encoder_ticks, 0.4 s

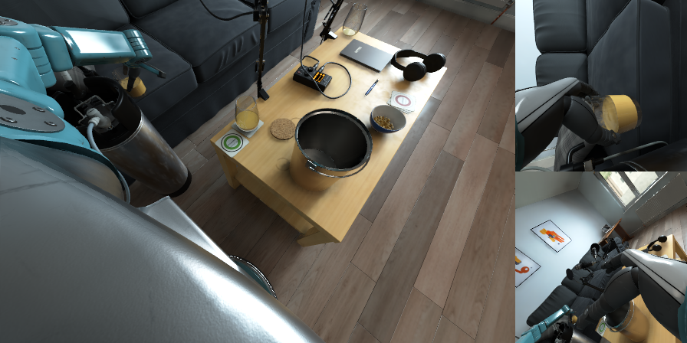R joints 53 44 10 120 -68 67 -119, 534 -190 461, -26 96 -4, 96 26 -3, 96, tips 15 -12 123, 21 106 124, 4 106 125. L joints 58 81 -59 64 35 -63 55, 416 802 86, -53 36 -77, -53 -84 -3, 68, tips 16 -4 125, 21 -88 125, 4 -87 125. Torso joints 7. Camera 274 40 555, 32 27 -91, 65 -76 0
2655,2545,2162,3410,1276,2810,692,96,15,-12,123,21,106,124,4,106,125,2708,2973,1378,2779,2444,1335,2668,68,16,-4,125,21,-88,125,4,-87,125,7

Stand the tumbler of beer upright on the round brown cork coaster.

2654,2545,2163,3410,1277,2810,691,96,15,-12,123,21,106,124,4,106,125,2713,3059,1402,3062,2419,1270,2657,53,16,-42,119,21,-63,123,4,-73,123,7
